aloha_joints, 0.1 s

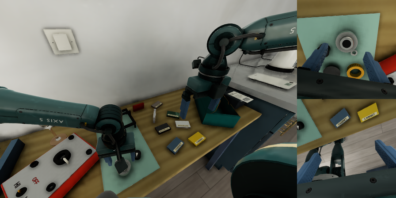R joints -4 129 21 128 -50 77 -138, 310 -277 260, 0 0 -100, 0 -100 0, 110. L joints 107 13 -111 116 -81 68 90, 325 2 89, 0 0 -100, 14 99 0, 72. Torso joints 450. Base. Camera 113 -29 493, 78 -27 -57, -33 -94 0
[1.870, 0.229, -1.930, 2.021, -1.417, 1.193, 1.568, 0.65, -0.064, 2.253, 0.363, 2.239, -0.872, 1.348, -2.404, 1.00, 0.450, 0.000, 0.000, 0.000]

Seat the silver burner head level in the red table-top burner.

[1.870, 0.229, -1.931, 2.021, -1.420, 1.191, 1.570, 0.65, -0.064, 2.253, 0.363, 2.239, -0.871, 1.348, -2.404, 1.00, 0.450, 0.000, 0.000, 0.000]
